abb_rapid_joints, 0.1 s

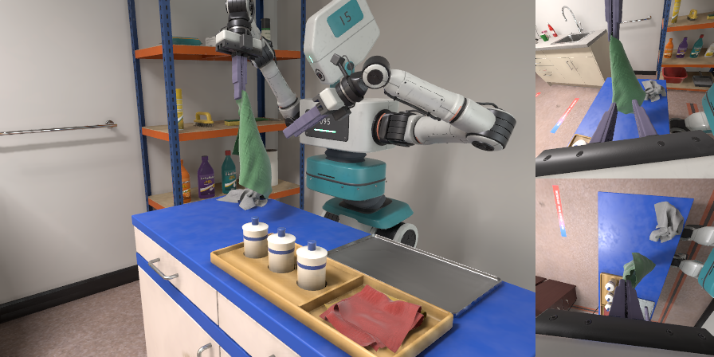R joints 145 4 -118 53 -32 92 -46, 491 -1 371, 18 23 -96, -98 2 -17, 2. L joints 105 74 -75 114 -51 64 -27, 432 158 277, 30 -77 -57, -94 -34 -4, 35. Torso joints 219. Base. Camera 1114 934 404, -59 -77 -24, -79 61 -1
T_ROB_R: MoveAbsJ [144.9,4.0,-118.3,52.7,-31.6,91.9,-45.5], vmax, fine, tool0;
T_ROB_R: g_MoveTo 1.8;
T_ROB_L: MoveAbsJ [104.9,73.5,-74.5,113.8,-50.7,63.9,-27.0], vmax, fine, tool0;
T_ROB_L: g_MoveTo 35.2;
Set_torso [219.2];
Set_base [0.0,0.0,0.0];

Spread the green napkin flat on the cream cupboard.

T_ROB_R: MoveAbsJ [145.3,-1.5,-120.1,45.9,-34.6,97.2,-46.7], vmax, fine, tool0;
T_ROB_R: g_MoveTo 0.0;
T_ROB_L: MoveAbsJ [98.5,80.5,-75.6,119.1,-49.0,53.5,-31.9], vmax, fine, tool0;
Set_base [0.1,0.0,0.0];
